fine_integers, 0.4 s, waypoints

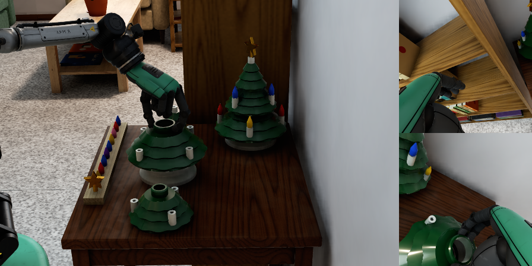R 489 -461 120, 1 0 -100, 78 -63 1, 40, tips 15 16 124, 25 71 125, 6 71 125, -10 42 56, -22 42 51. L 491 -85 322, 0 0 -100, -100 0 0, 96, tips 15 12 123, 21 -106 124, 4 -106 125, -13 -107 122, -28 -104 102. Camera 169 -1526 605, 31 85 -42, 93 -36 -3
48867,-46063,12025,28290,13522,195,3994,1470,1600,12430,2510,7108,12548,595,7081,12520,-1048,4233,5609,-2183,4176,5093,49083,-8483,32241,22217,-22201,-27,9600,1511,1199,12309,2108,-10569,12422,400,-10623,12529,-1252,-10686,12156,-2813,-10440,10220

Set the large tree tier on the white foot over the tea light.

48865,-46072,10695,28294,13524,209,2496,1709,4439,11718,2258,5549,12148,580,5744,12076,-1070,4259,5580,-2112,4095,5149,49012,-8428,32279,22221,-22202,-10,9600,1511,1199,12309,2108,-10569,12422,400,-10623,12529,-1252,-10686,12156,-2813,-10440,10220
